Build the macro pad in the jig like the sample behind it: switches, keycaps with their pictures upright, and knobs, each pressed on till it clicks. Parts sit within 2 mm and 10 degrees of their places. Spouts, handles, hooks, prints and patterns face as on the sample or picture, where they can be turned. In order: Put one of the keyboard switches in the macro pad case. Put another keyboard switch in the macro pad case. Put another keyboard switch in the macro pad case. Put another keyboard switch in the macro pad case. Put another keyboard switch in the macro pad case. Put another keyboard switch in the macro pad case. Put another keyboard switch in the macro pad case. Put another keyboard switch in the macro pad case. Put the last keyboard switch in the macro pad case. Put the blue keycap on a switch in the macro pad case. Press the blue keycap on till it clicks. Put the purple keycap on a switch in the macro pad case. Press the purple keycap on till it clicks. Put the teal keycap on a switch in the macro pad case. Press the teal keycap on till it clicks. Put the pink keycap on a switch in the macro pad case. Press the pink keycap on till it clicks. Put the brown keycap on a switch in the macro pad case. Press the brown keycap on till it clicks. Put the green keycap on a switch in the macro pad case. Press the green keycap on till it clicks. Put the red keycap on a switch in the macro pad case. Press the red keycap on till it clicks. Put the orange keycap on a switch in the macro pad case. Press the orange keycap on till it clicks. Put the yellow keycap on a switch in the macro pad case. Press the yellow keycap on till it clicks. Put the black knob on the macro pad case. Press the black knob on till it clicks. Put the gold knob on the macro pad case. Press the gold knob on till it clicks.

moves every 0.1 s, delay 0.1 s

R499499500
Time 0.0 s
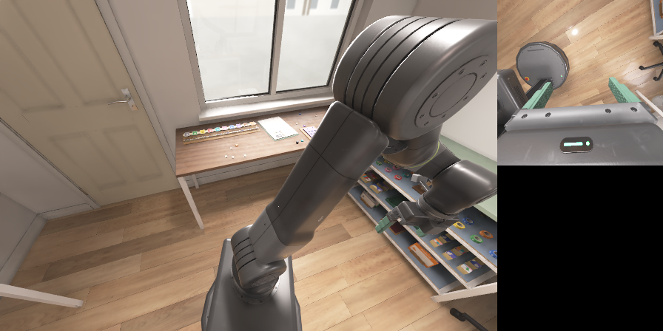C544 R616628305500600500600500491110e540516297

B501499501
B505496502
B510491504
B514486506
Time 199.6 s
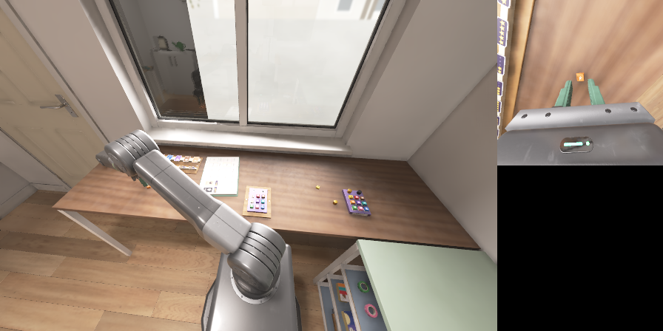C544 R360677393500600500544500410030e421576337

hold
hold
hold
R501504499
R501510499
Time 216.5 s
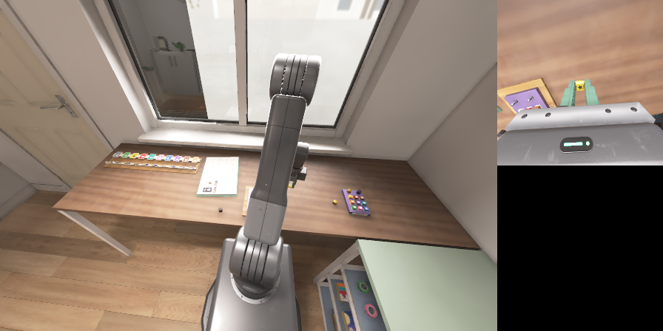C544 R551672384501600500594499467017e524532349

R457500491500533500500
R457500491500534500500
R458499490501534500500
R458499490500534501500
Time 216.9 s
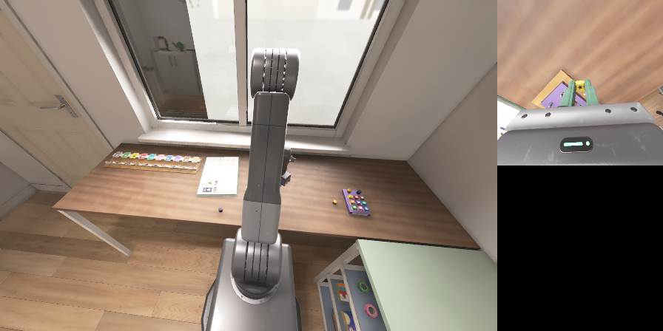C544 R532672380501600500566499424017e512529347

R458499491500534501500
R459500491500533500500
R462501492500531500500
R471504494500525501500
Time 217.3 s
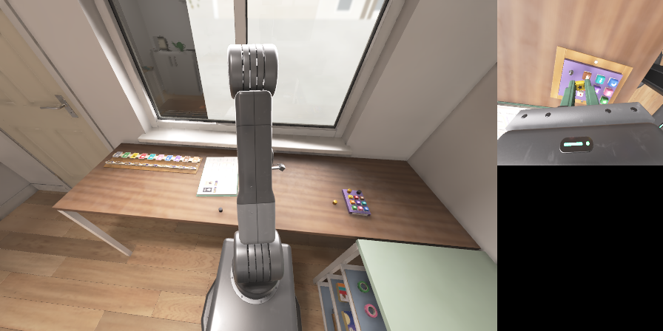C544 R514672376501600500520499402017e500528345

R481507495500518501500
R491507497500510500500
R497504499
R500502499
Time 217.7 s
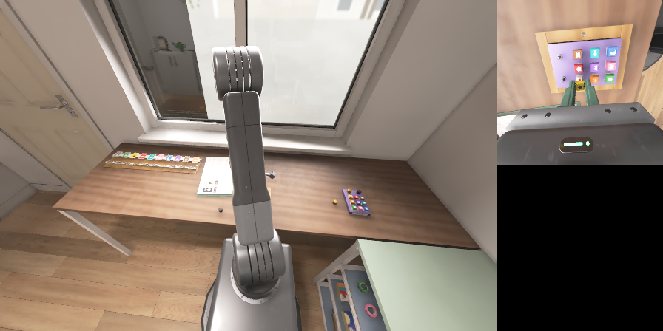C544 R504675374500600499491499400017e493529346

hold
hold
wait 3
R501500499
hold
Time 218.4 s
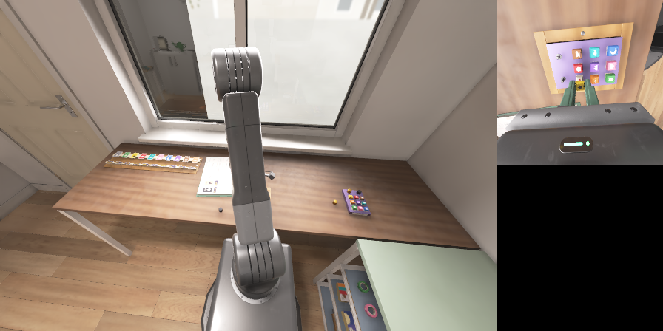C544 R504676374500600499491499400017e493529347

hold
R501499500
hold
hold
hold
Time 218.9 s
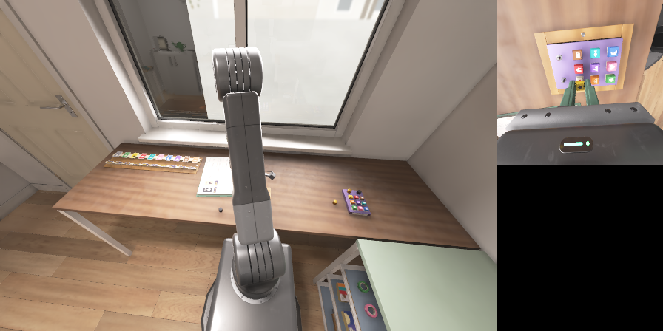C544 R505676375500600499491499400017e493529347

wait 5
R501503499
R501506498
R501507499501500501500
R500506499
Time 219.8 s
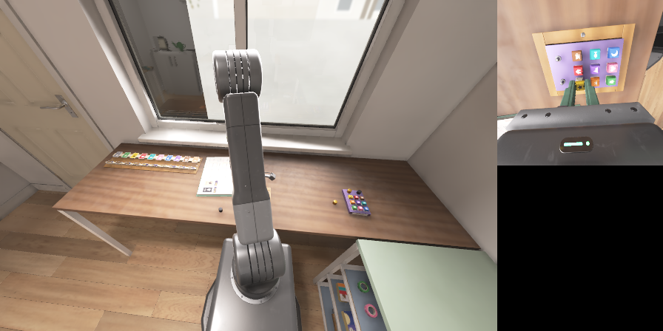C544 R505677374500600499491499400017e493530348

R500505499
R500505499
R500503499
hold
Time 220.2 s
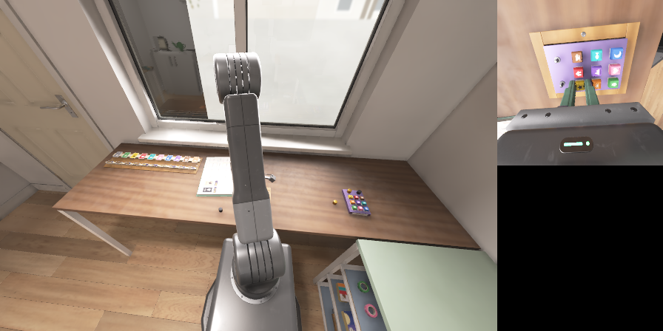C544 R505680374500600500491500400017e493532350

hold
hold
R500502499500500500510
R500502499500500500505
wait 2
R500497498
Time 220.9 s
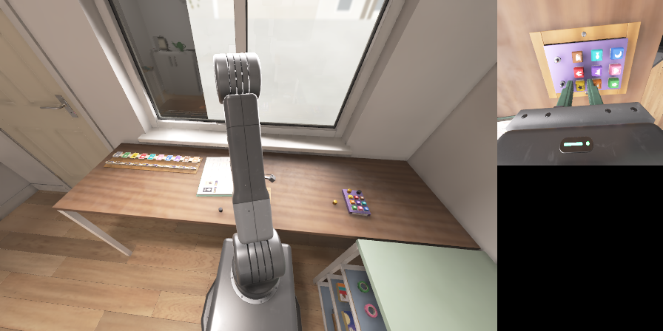C544 R505680375500600500491500400026e493532351

R500491499
R500489499
R500492499
R499495500
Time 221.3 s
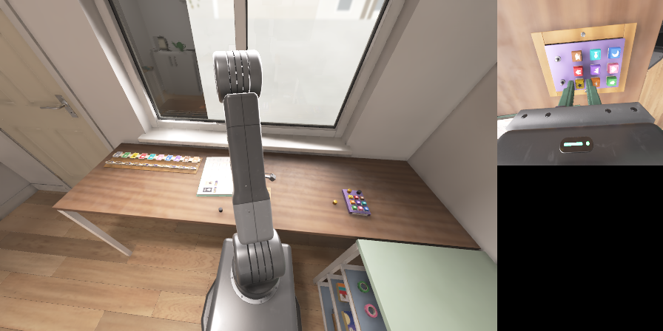C544 R505677374500600500491500400022e493530348

hold
hold
R500500499500500500478
hold
hold
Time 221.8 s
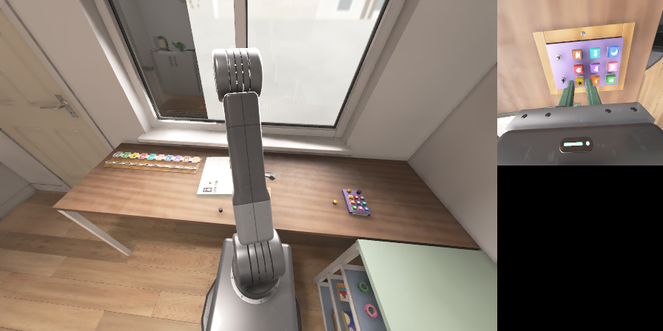C544 R504676374500600500491500400022e493530347

hold
hold
hold
R501500499
R501504499
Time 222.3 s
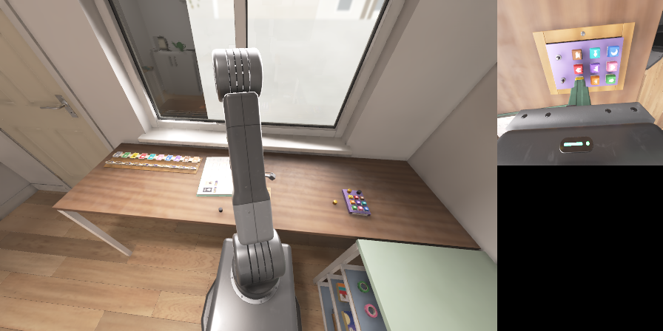C544 R504676374500600500491500400000e493530347

R500507500
R500509500
R500511500
R500513500
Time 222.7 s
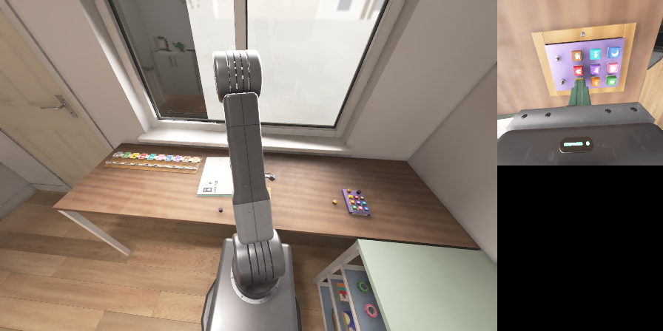C544 R505678375500600500491500400000e493531349

hold
R500508500
R500502500
R500501500
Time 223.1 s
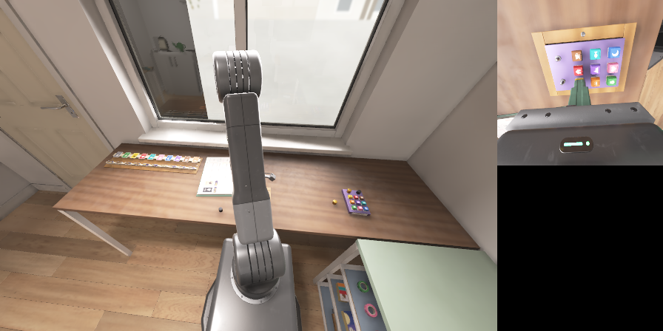C544 R505677375500600500491500400000e493531349

hold
hold
R500497500
R499493499
R497489498
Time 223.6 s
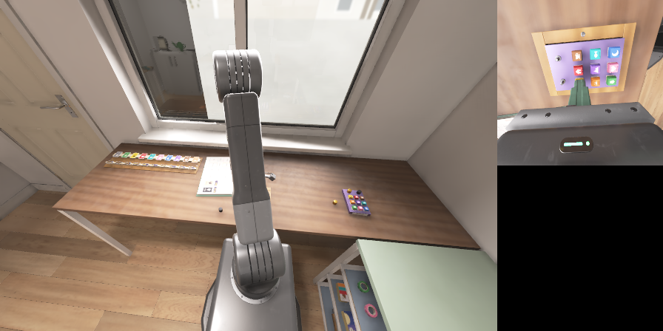C544 R505677374500600500491500400000e493530348

R493488496500499500532
R483491492500496500500
R473496487500494500500
R465498483500493500500
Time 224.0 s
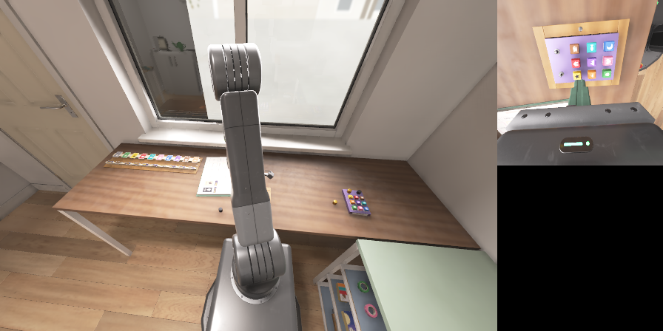C544 R500673373500600500494500400000e491527343

R461499481500492500500
R459500480500492500500
R459500480500492500500
R460501481500492501500
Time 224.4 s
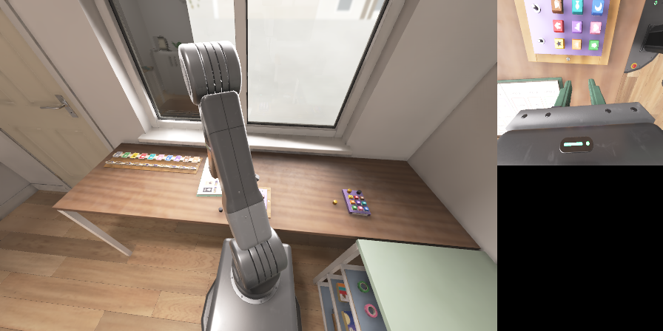C544 R481672364501600500507500400032e477526334

R463503482500492501500
R471507486500494501500
R481509491500496500500
R491508496499498500500
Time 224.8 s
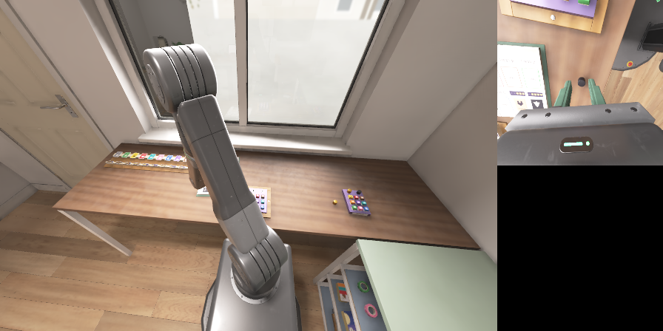C544 R468674357500600500517500401032e468527331

R497506498499499501500
R500503499
hold
hold
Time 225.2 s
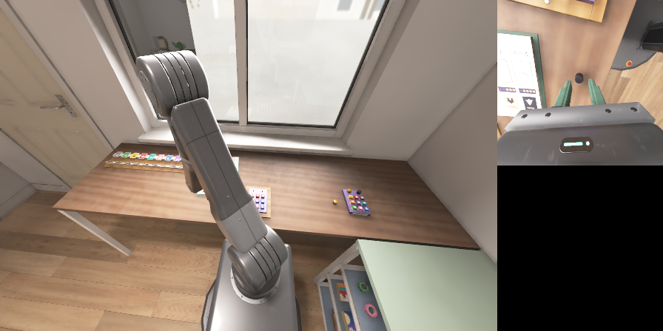C544 R465677356500600500519500402032e465529332

R501503500
R501507500
R500510500
R500511500501500500500
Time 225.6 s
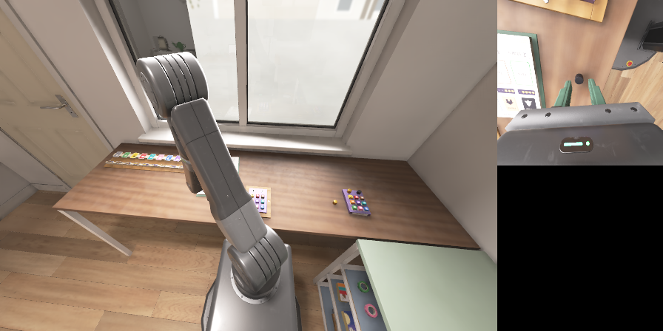C544 R465678356500600499519499402032e464530333

R500510500
R500509500
R501508500
R501508499
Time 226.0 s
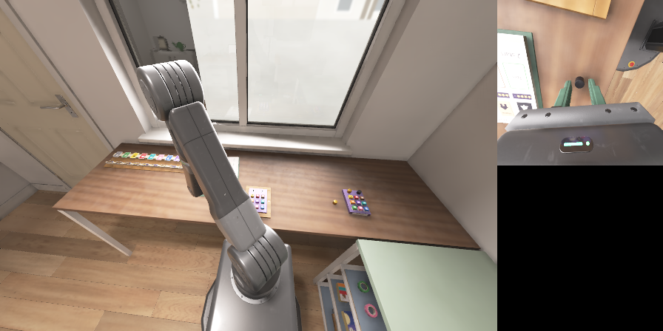C544 R465683356500600500519500402032e460534337

R501505499
R501503500
R501502500
hold
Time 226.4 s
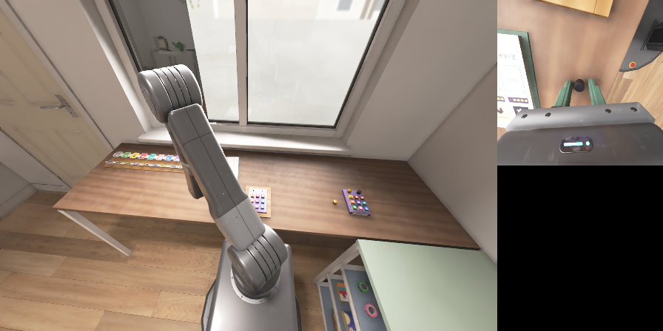C544 R465686356500600500519500402032e458537339

hold
R500501499500500500468
hold
hold
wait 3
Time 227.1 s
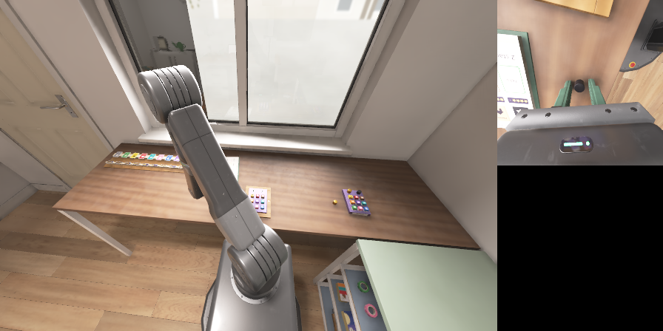C544 R465686356500600500519500402032e458537339

hold
hold
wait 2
R501500500
R501496500
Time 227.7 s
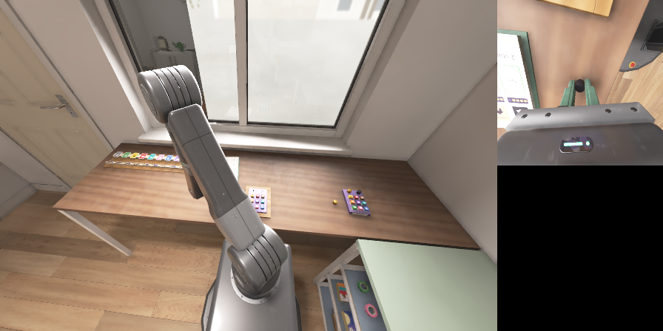C544 R465686356500600500519500402017e458537339

R502491500
R507483503500501500500
R515476507500503500500
R526474511500504500500
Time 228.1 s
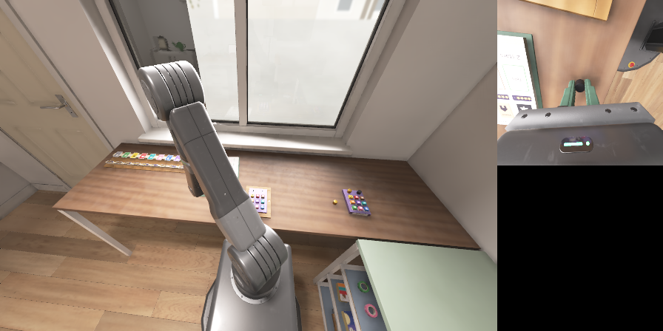C544 R466682357500600500519500402017e462533337

R535478515500505500500
R541486519500506500500
R543494520500506500500
R543498521500506499500
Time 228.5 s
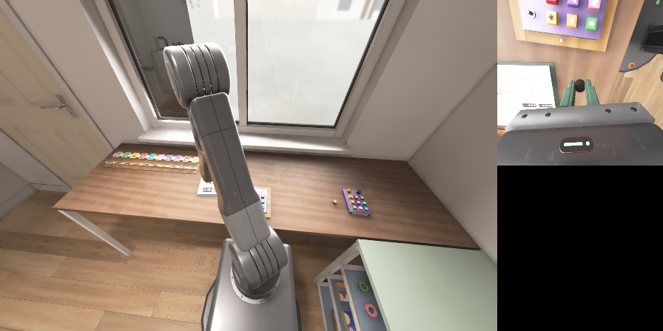C544 R480673364499600500511500401017e478526336

R543500521500507499500
R544500520500507499500
R543500520501506499500
R541500520501506499500
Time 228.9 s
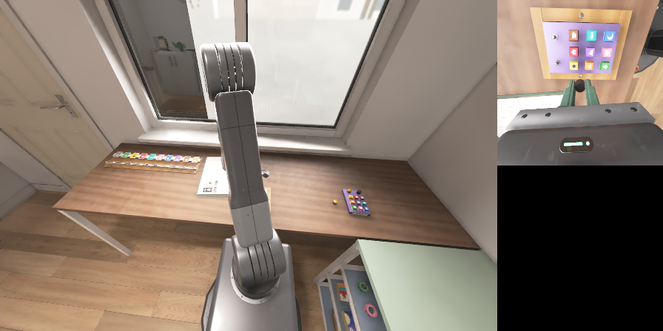C544 R499672373500600499501499400017e491527342

R538501517500506500500
R530503513500504500500
R520504509500503499500
R510504505
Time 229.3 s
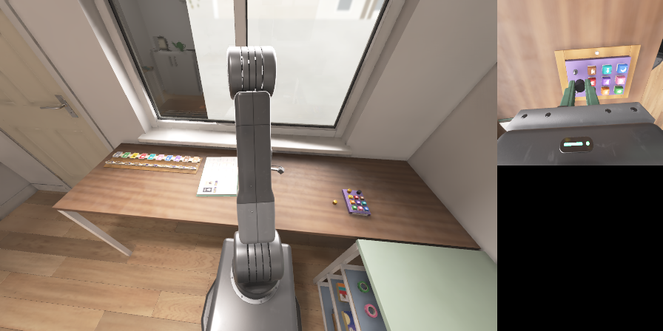C544 R515673381499600500493500400017e501529347

R503503501
hold
R500500499
R500500499
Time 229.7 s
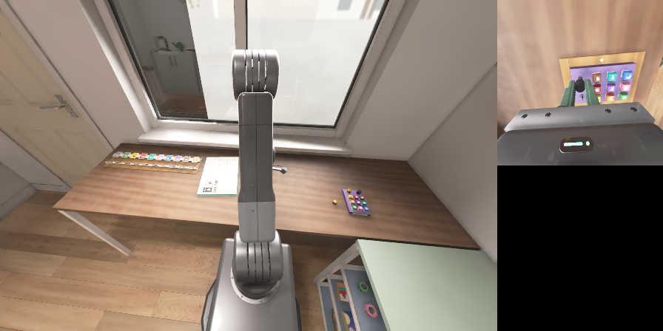C544 R518675382500600500491500400017e503531349

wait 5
R499502499
R498505499
R499506499
R500506499
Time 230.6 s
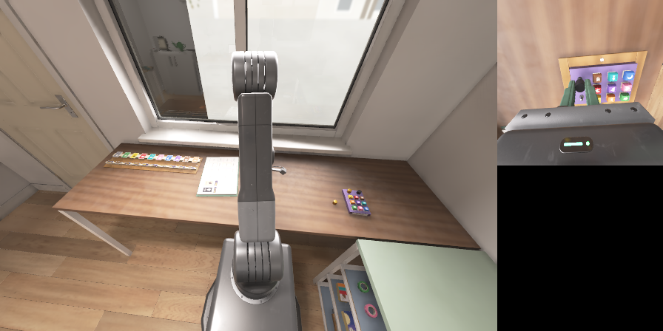C544 R517676382500600500491500400017e503531351

R500506499
R500507500
R500508499
R500507499
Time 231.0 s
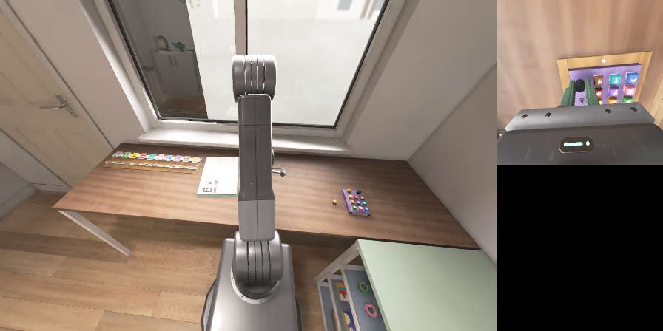C544 R517680382500600500491500400017e502534353

R500504499
hold
hold
R500502499500500500510
R500502499500500500507
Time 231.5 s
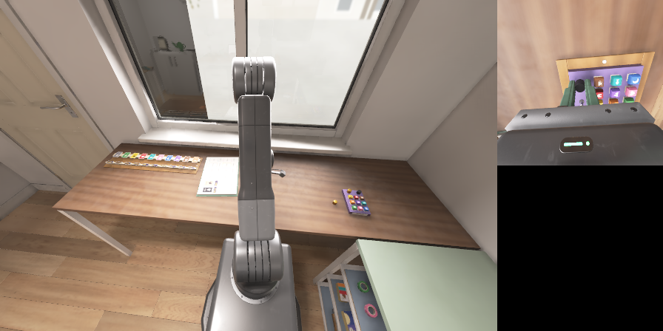C544 R518680382500600500491500400017e502535355

hold
hold
R500494500
R500486499
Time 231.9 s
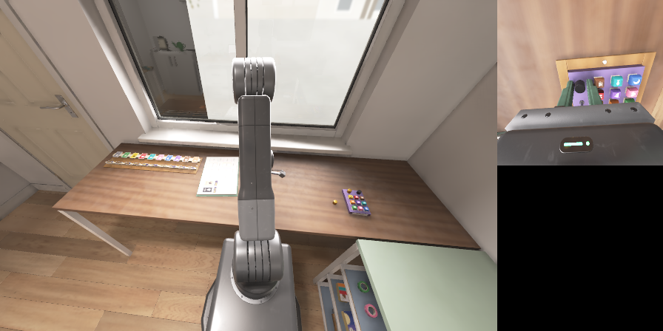C544 R517681382500600500491500400024e502535355

R500484499
R501488499
R502493499
R501497499
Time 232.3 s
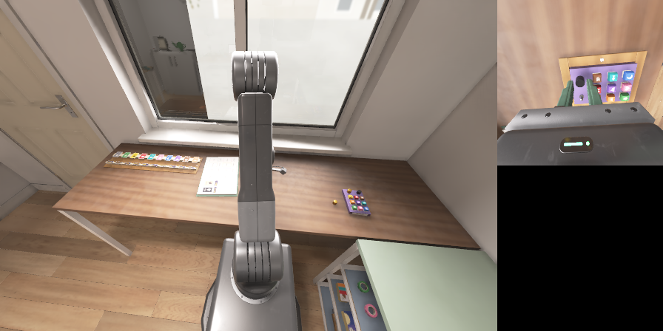C544 R518675382500600500491500400024e503531350

hold
R500500499500500500475
R500500499
hold
hold
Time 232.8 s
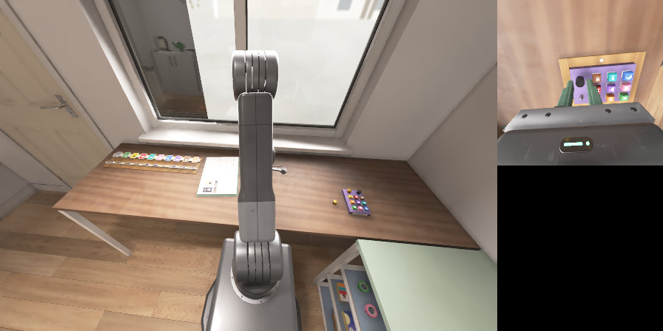C544 R518675382500600500491500400021e503531350

hold
hold
hold
R500503499
R500507499
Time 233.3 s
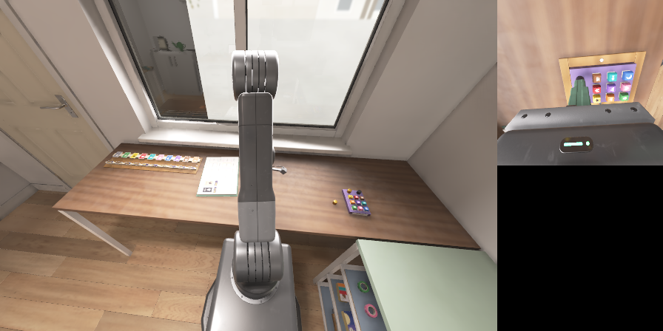C544 R518675382500600500491500400000e503531350

R500509499
R500512499
R500514499
hold
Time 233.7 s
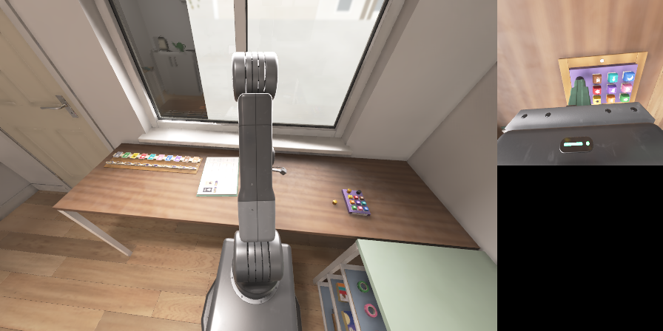C543 R518676383500600500491500400000e503532352

R500508499
R500503499
R500501499
hold
